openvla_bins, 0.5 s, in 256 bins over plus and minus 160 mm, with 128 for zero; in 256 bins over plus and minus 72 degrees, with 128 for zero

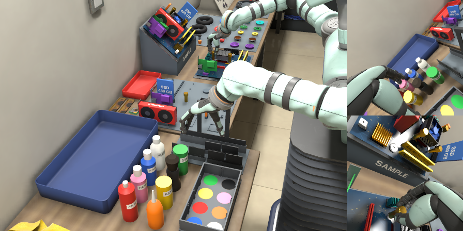R 185 -297 1728, 4 82 58, -57 -45 68, 10, tips 12 27 104, 21 48 106, 5 51 105. L 79 40 979, 9 82 57, 94 12 -33, 81, tips 13 10 103, 18 -89 104, 3 -90 105. Base. Camera 841, -4 -81 -58

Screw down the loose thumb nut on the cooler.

128 127 129 132 204 182 28 126 115 132 130 136 130 128 135 131 128 128 128 128 128 128 255 128 128 128 128 128 128 128 128 128 128 128 128
